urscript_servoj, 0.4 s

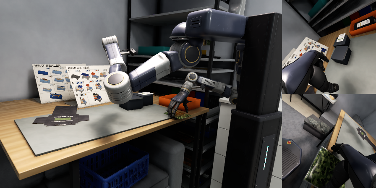R joints 42 39 -82 103 69 -82 -50, 339 -14 21, -2 -1 -100, -21 98 0, 96, tips 15 -24 116, 21 118 117, 4 118 118, -12 118 115, -28 113 96. L joints 80 66 -60 101 89 -78 -23, 469 327 221, 14 -10 -99, -80 57 -17, 50, tips 15 -2 125, 15 -92 126, 6 -44 74, -10 -41 66, -22 -39 59. Torso joints 623. Base. Camera -525 741 363, 86 -48 -20, -48 -88 4
servoj([0.7280, 0.6733, -1.4275, 1.7904, 1.2048, -1.4345, -0.8735]) # right
rq_move(0) # right
set_thumb([0.015, -0.024, 0.116]) # right
set_index([0.021, 0.118, 0.117]) # right
set_middle([0.004, 0.118, 0.118]) # right
set_ring([-0.012, 0.118, 0.115]) # right
set_little([-0.028, 0.113, 0.096]) # right
servoj([1.4034, 1.1589, -1.0552, 1.7704, 1.5449, -1.3666, -0.4035]) # left
rq_move(121) # left
set_thumb([0.015, -0.002, 0.125]) # left
set_index([0.015, -0.092, 0.126]) # left
set_middle([0.006, -0.044, 0.074]) # left
set_ring([-0.010, -0.041, 0.066]) # left
set_little([-0.022, -0.039, 0.059]) # left
set_torso([0.623])
set_base([0.000, 0.000, 0.0000])

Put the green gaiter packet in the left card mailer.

servoj([0.8045, 0.6389, -1.4847, 1.8672, 1.1855, -1.4643, -0.8438]) # right
set_middle([0.004, 0.119, 0.118]) # right
set_little([-0.028, 0.115, 0.094]) # right
servoj([1.4010, 1.1621, -1.0537, 1.7682, 1.5460, -1.3672, -0.4019]) # left
rq_move(122) # left
set_index([0.015, -0.091, 0.126]) # left
set_little([-0.021, -0.039, 0.059]) # left
set_torso([0.621])
set_base([0.000, 0.000, -0.0003])
